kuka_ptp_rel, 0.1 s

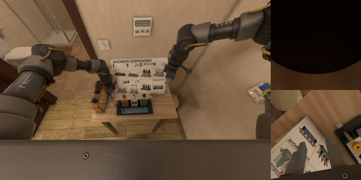R joints 109 25 -124 103 -61 11 -83, 525 -215 1011, 0 0 -100, -94 35 0, 36. L joints 85 18 -126 81 -52 1 -111, 544 201 818, 0 0 -100, 100 7 0, 101. Torso joints 812. Base. Head 0 56. Camera 122 0 1496, 56 0 -83, 0 -100 0

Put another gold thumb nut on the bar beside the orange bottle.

R: PTP_REL {A1 -0.02, A2 -0.06, A3 -0.01, A4 -0.11, A5 0.00, A6 0.05, A7 -0.04}
L: PTP_REL {A1 -0.05, A2 -0.01, A3 -0.03, A4 -0.17, A5 0.05, A6 0.08, A7 -0.12}
